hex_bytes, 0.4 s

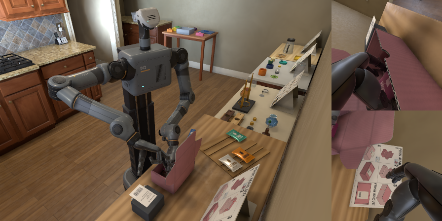R -59 671 601, 16 77 -62, 97 0 26, 96, tips 17 -13 122, 29 106 123, 6 107 125, -13 40 67. L 37 931 830, 38 88 -28, 51 5 86, 41, tips 13 -8 124, 27 -86 125, 6 -45 63, -14 -43 56. Base. Camera 971, -1 54 84, 100 2 0

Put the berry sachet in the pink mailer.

8008008008008008000008008008008008008008008008008008008007FC8007FA800800800B507E68E480A80073980A800800800800800800800800800
